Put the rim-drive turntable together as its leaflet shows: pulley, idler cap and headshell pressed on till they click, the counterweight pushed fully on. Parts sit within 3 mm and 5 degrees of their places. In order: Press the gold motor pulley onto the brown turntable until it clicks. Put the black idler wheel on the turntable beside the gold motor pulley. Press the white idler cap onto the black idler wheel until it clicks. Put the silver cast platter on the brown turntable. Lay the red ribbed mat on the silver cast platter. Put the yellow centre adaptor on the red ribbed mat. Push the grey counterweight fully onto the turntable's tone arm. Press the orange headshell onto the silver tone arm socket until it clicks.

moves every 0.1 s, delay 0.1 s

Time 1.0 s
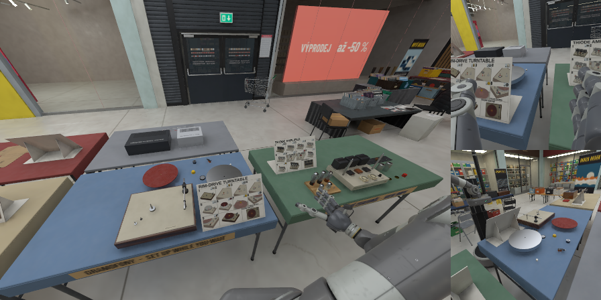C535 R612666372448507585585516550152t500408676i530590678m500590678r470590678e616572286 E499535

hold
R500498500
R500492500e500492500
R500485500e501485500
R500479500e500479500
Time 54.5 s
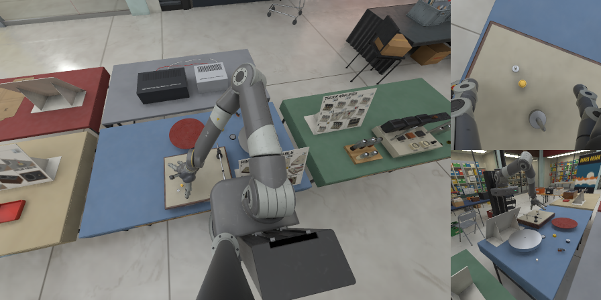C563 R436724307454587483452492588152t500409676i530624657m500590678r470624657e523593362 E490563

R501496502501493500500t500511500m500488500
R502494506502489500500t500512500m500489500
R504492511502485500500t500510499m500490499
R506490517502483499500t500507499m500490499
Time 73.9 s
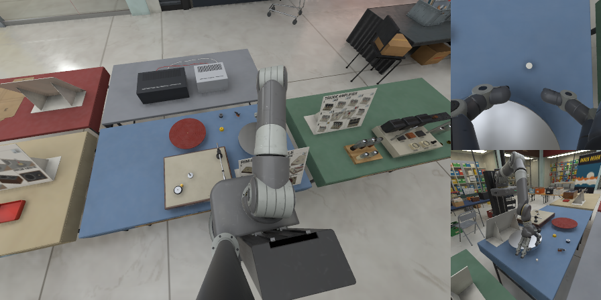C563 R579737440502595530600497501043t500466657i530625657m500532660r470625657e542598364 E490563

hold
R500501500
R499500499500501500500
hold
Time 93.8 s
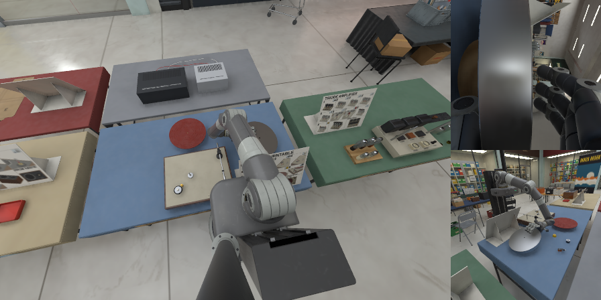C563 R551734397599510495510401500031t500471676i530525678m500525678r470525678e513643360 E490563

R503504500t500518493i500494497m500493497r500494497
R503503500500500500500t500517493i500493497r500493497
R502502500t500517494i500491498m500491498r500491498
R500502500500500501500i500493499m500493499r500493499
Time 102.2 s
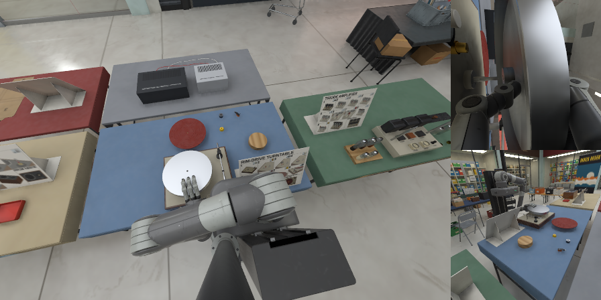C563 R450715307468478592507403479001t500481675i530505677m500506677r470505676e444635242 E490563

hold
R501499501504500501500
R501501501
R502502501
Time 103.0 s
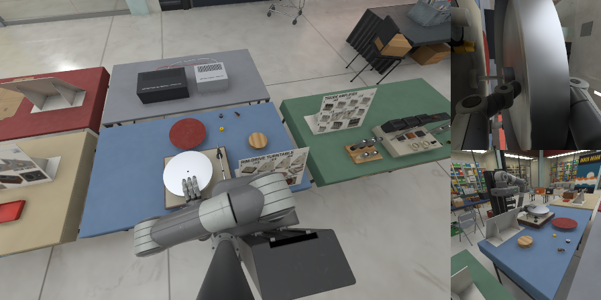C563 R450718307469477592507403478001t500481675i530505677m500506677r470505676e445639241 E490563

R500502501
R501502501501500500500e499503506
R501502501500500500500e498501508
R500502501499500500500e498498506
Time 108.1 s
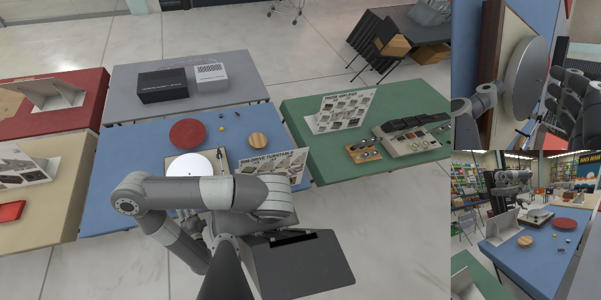C563 R446715273456546577477411540071t500452676i530545678m500546678r470546678e439609273 E490563

R457481524500487501500i500501500e509485555
R460484531500487502500
R463486537501487502500e518485560
R467488541501487501500e524483560
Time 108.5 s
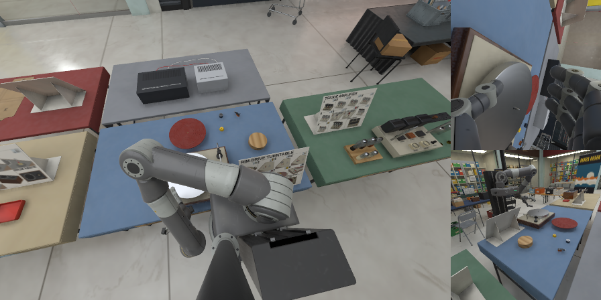C563 R428707285442545568471411535072t500452676i530546678m500546678r470546678e444602299 E490563

R472489544500487501500e532484564
R476491548500488502500e536481561
R481492551500488501500
R487493553500488501500
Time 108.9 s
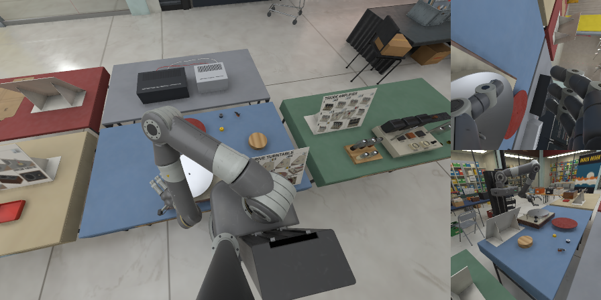C563 R416703305430543557467410528072t500451676i530546678m500546678r470546678e458593323 E490563

R492495554500488501500
R498496555500488501500
R503497556500488500500
R509499555499488500500e536478522
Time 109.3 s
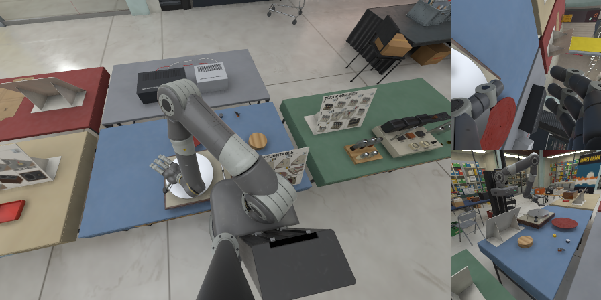C563 R414701329421542545464409521072t500451676i530546678m500546678r470546678e472580332 E490563

R514500554499489500500e536485523
R520502554500489500500e531489519
R524503553500489500500e529494517
R527504550500489500500e527499517
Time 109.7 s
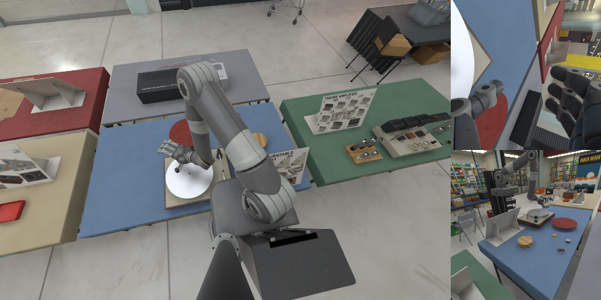C563 R421702352414541531462409515072t500451676i530546678m500546678r470546678e486575342 E490563

R531505548500490500500e526503517
R534507546500490500500e524508517
R536509543500490501500e523512518
R537510540500490501500
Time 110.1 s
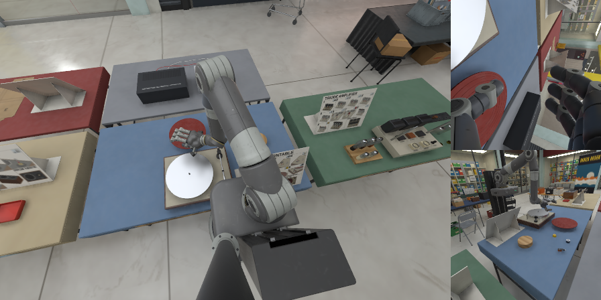C563 R435704371410540518461408508072t500451676i530546678m500546678r470546678e497578349 E490563

R539511537500490500500
R541513535500490500500
R542515532500491500500
R542518531500491500500e523529516
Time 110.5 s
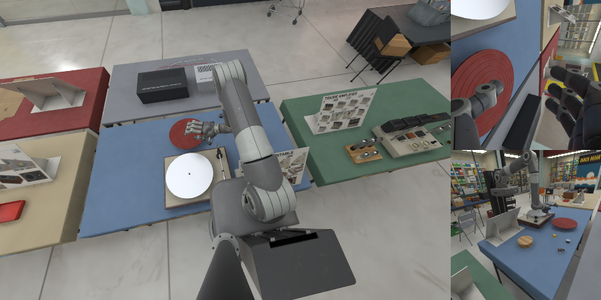C563 R453710387408540504461408502072t500451676i530546678m500546678r470546678e508588358 E490563

R539520532500493500500e522533515
R534522534e523533513
R530526535e522536511
R527531533e520542509
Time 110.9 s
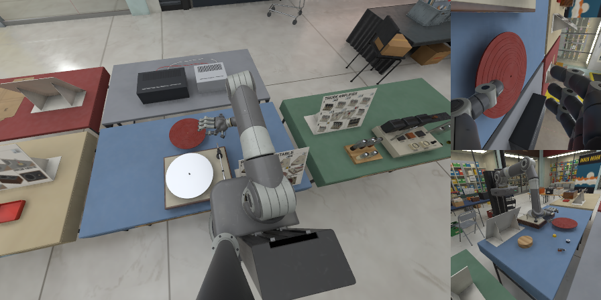C563 R468720401408539498461408500072t500451676i530546678m500546678r470546678e518603363 E490563

R519535527
R508538520
R498535512
R493527506
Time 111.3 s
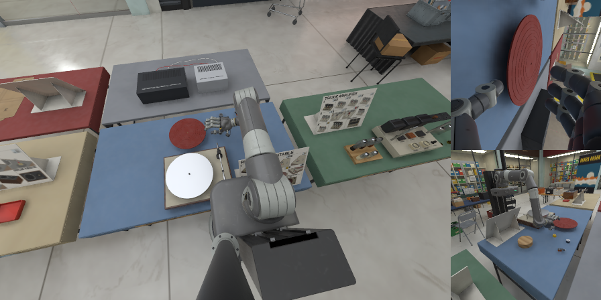C563 R473736411408539497461408500072t500451676i530546678m500546678r470546678e524623365 E490563

R492516502
hold
hold
R500500500
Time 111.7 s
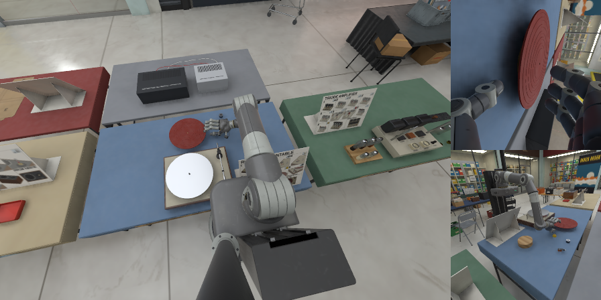C563 R471740411408539499461408500072t500451676i530546678m500546678r470546678e524627365 E490563

hold
Ri500491501m500491501r500491501
Ri500486498m500494502r500486498
Ri500486498m500494502r500486498
Ri500487497m500492501r500487497
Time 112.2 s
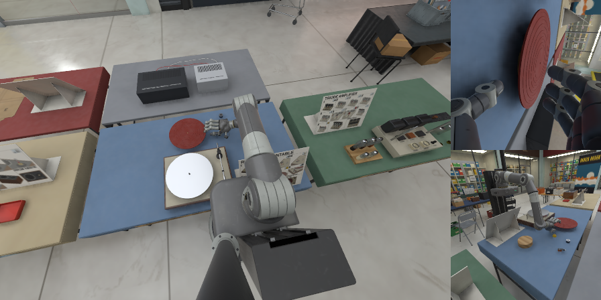C563 R471740411408539499461408500066t500451676i530534677m500541680r470534677e523627365 E490563

Ri500487497m500491501r500487497
Ri500487496m500490500r500487496
Ri500487496m500490500r500487496
Ri500488495m500490499r500488495
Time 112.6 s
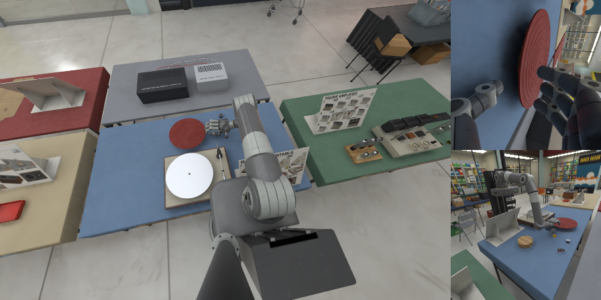C563 R471740411408539499461408500056t500451676i530521674m500531680r470521673e523627365 E490563

Ri500488495m500490499r500488495
Ri500488494m500490498r500488494
Ri500489494m500491498r500489494
Ri500489494r500489494
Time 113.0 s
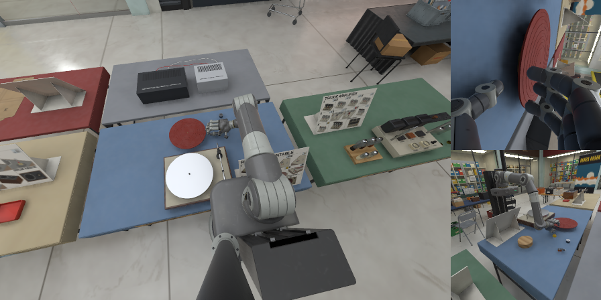C563 R471740411408539499461408500044t500451676i530506667m500519679r470506667e523627365 E490563

Ri500489493r500489493
R494500500i500490493r500490493
R484500500i500490493r500490493
R477501500i500490492r500490492
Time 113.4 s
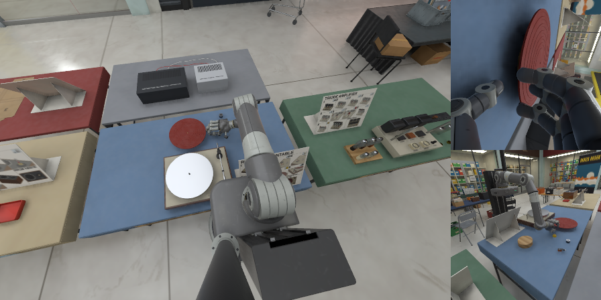C563 R469740411408539499461408500040t500451676i530494659m500515678r470494659e521627364 E490563

R475501500i500491492r500491492
R473501500i500491492r500491492
R470501500i500493493r500493493
R470501499500500501500i500496494r500496494
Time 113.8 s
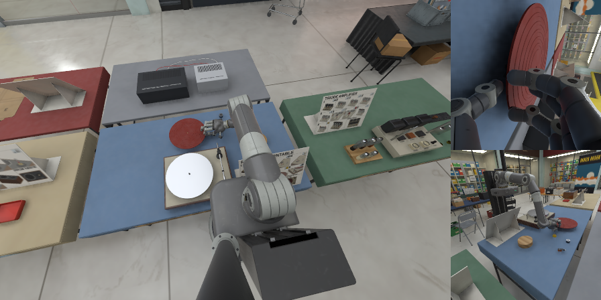C563 R457741411408539499461408500040t500452676i530482650m500515678r470482649e515628363 E490563

R477500499500500502500i500498495r500498495
R486500500i500499496r500499496
Ri500499496r500499495
Rr500498495
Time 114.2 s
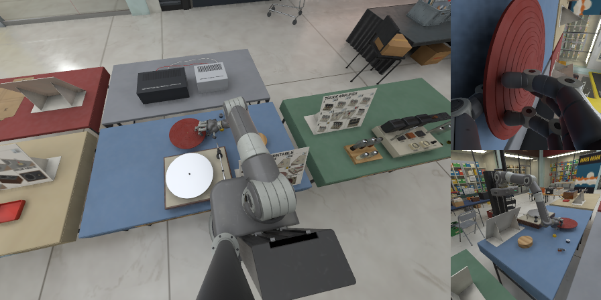C563 R448741411407538498462407499040t500452676i530479643m500515678r470479643e513629362 E490563

Rr500499497
Rr500499500
Rt500517500r500500501
R500500500
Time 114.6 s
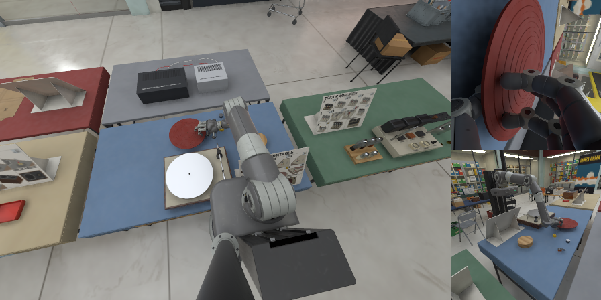C563 R449741411407538498462407500040t500452676i530479641m500515678r470478640e513629362 E490563

Rt500515500r500501502
Rt500512499
Rt500517497
Rt500520495i500498498
Rt500522494i500497497r500498501
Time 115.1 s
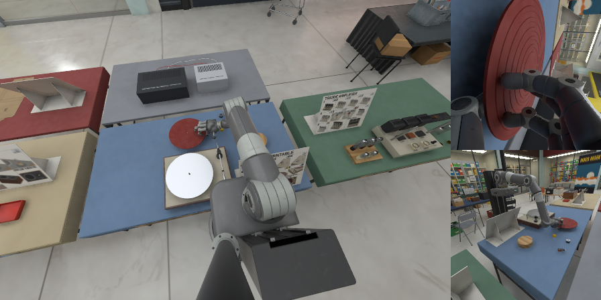C563 R449741411407538499462407500026t500466677i530481642m500515678r470481641e513630362 E490563

Rt500522493i500494496
Rr500495500
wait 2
R502496500500500505500
R503491500500500508500
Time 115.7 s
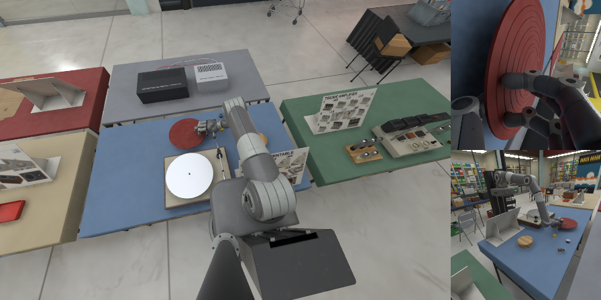C563 R449740411407536499464407499026t500466677i530481642m500515678r470480642e514630363 E490563

R504485500500500508500
R503480500500500506500
R502478499e501486503
R500478499
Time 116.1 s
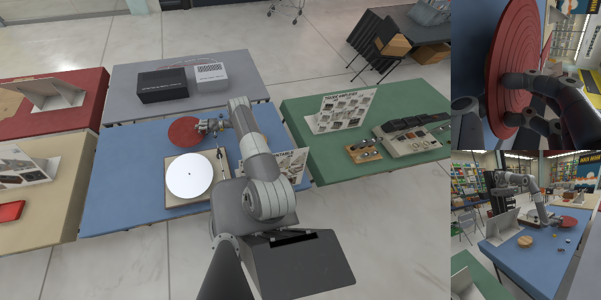C563 R450731411404529499471404500027t500465677i530481642m500515678r470480642e517626364 E490563

R499486500
hold
hold
R501500500500500502500
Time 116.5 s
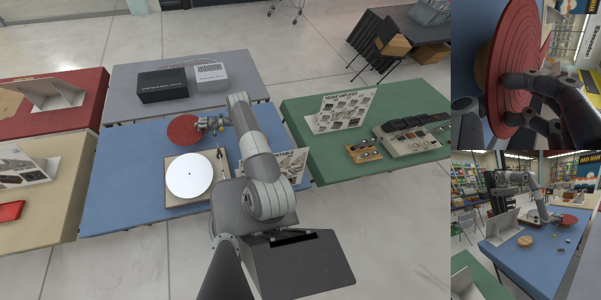C563 R450729411404529499471404500027t500465677i530481642m500515678r470480642e516623364 E490563

hold
R500498500
R499494500500497501500
R499489498500494501500
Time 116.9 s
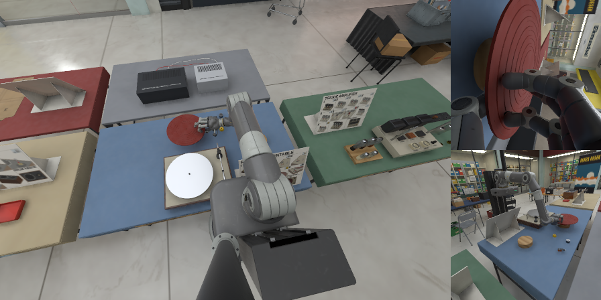C563 R450728411404528497472404499027t500465677i530481642m500515678r470480642e517623364 E490563

R497484496500492500500
R494479491501489500500
R489475482501486500500
R486473474500484500500
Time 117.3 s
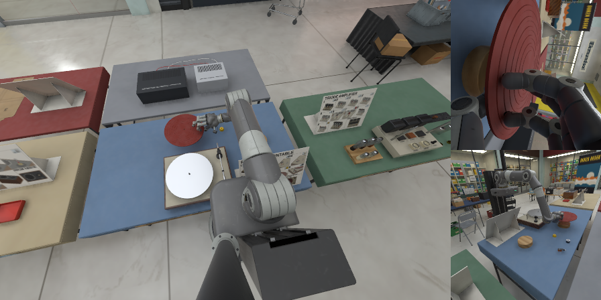C563 R447720406406529482472404494027t500465677i530481642m500515678r470480642e514618363 E490563

R486475468500483500500
R487478464501484500500
R489481462501484500500
R492482460500485500500
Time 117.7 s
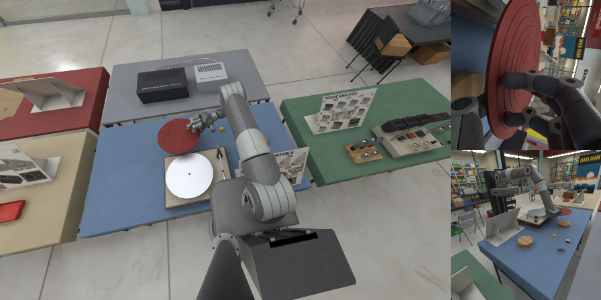C563 R441710391413531461473405486027t500465677i530481642m500515678r470480642e507608361 E490563

R496485459500485500500
R499487458500485500500
R502489457500485500500e481486491
R504491457500485500500e482486490
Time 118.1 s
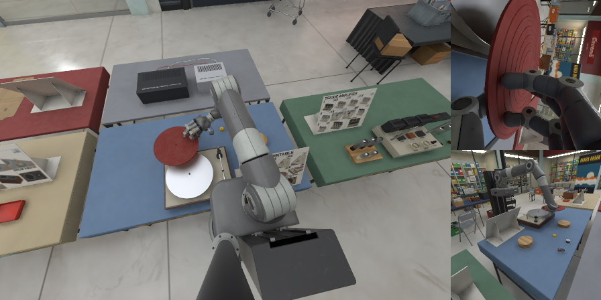C563 R441704372424532444475405479027t500465677i530480642m500515678r470480642e499599357 E490563

R508494457499484500500
R511496458499483500500
R515500460500483500500
R516504462500482500500
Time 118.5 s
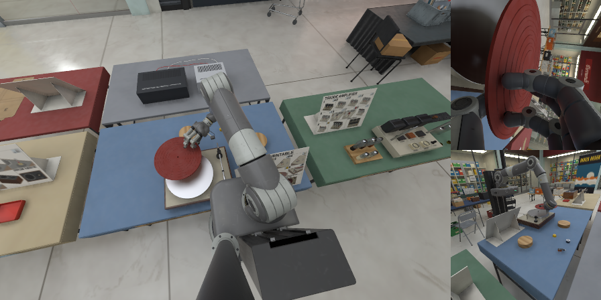C563 R446703353440534427480406473027t500465677i530480642m500515678r470480642e493595353 E490563

R516509470500483499500
R513512479500485499500
R509513486500487500500
R506514492500490500500
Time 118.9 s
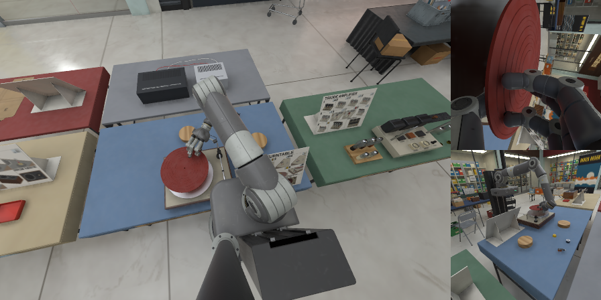C563 R452708343458535416485406468027t500465677i530480642m500515678r470480642e487598351 E490563

R503512496499492500500
R501509498499494500500
R500505499
hold
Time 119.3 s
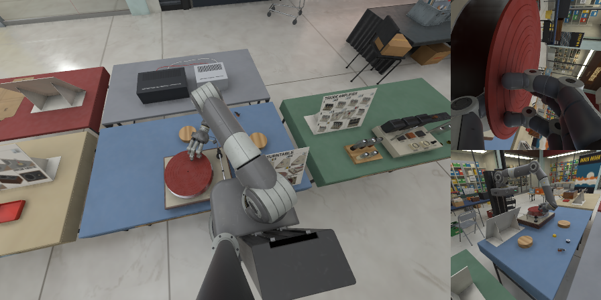C563 R453712342466535413488406467027t500465677i530480642m500515678r470480642e485604351 E490563

hold
hold
R500501500499500500500
R500503500
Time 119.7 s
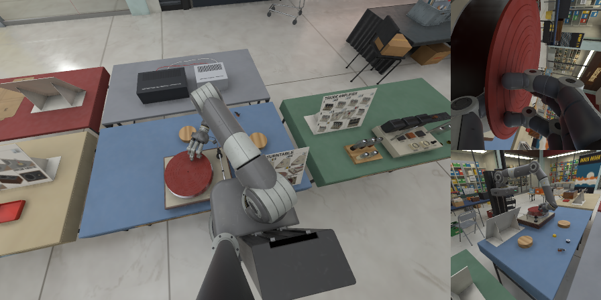C563 R453712342466535413488406467027t500465677i530480642m500515678r470480642e485604351 E490563

R499503499501500499500
R499503499504500498500
R499503498505500498500
R500503498504500499500
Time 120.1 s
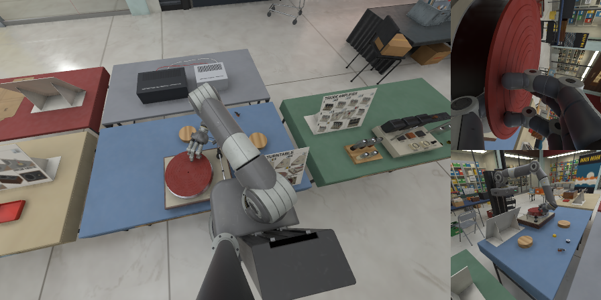C563 R452714341467540415485409462027t500465677i530480642m500515678r470480642e483602349 E490563

R501503499503500499500
R501503500502500499500
R500503500501500499500
R500503500
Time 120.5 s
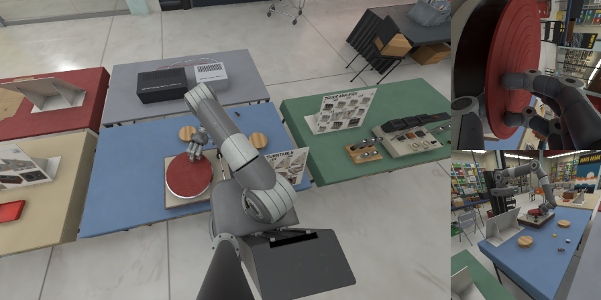C563 R452716341467544417484410459027t500465677i530480642m500515678r470480642e481601348 E490563

R500503500
R500503500
R500502500500500500500
hold
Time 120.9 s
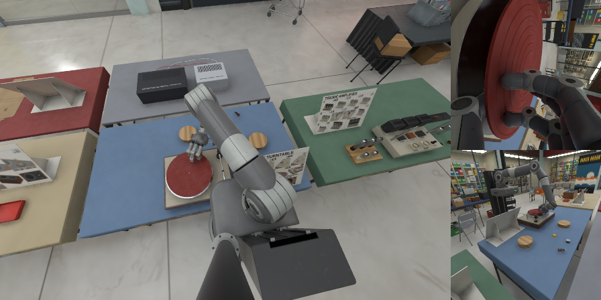C563 R452718341468545417484411458027t500465677i530480642m500515678r470480642e481602348 E490563

hold
Rt500503499i500499499r500499499
Rt500501500i500499500r500499500
Rt500499500i500501500m500501500r500500501
Rt500499500i500502501m500503500r500502501
Rt500498500i500503502m500504500r500503502
Rt500497500i500504502m500505500r500504502
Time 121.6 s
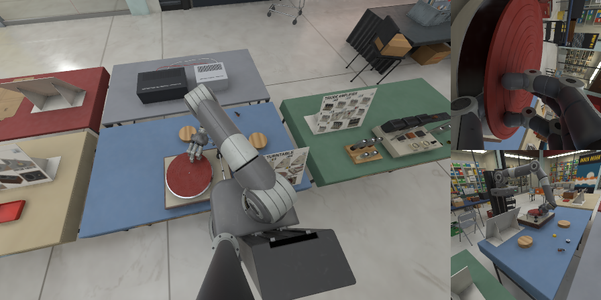C563 R452717341468544416484410459031t500462677i530481642m500516678r470481642e481602348 E490563

Rt500492499i500521517m500517500r500526521
Rt500492499i500530527m500517500r500535528
Rt500491499i500532527r500532525
Rt500491499i500531518r500530515
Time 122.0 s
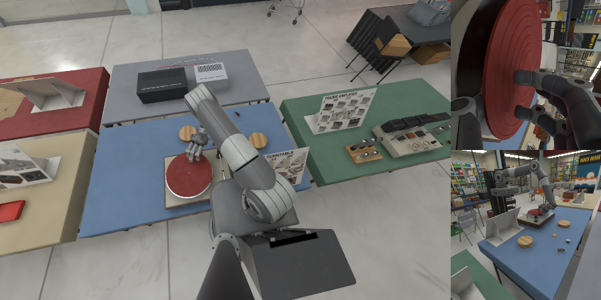C563 R452717341468544416484410459049t500460676i530504664m500532678r470507666e481602348 E490563

R501501502i500524510r500520508
R502501505t500492500i500516505r500515505
R504501509t500492500i500509502
R505501511500500500500t500492501r500504501
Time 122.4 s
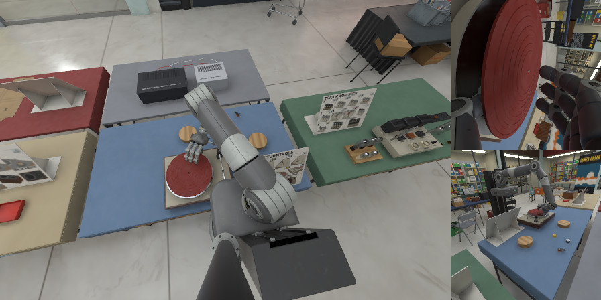C563 R453717342468544416484410459054t500458675i530532677m500535678r470532677e482603349 E490563

R505501511t500492501
R507501516499500500500i500502500r500502500
R509501522t500493501
R509502523499500500500t500494501
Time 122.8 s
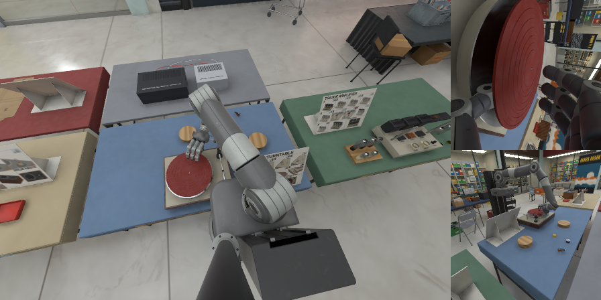C563 R455717348468543416484410460057t500455675i530535678m500535678r470535678e486606352 E490563

R508502518499500501500
R505503512t500495501
R504503509499501500500t500496501
R503503507
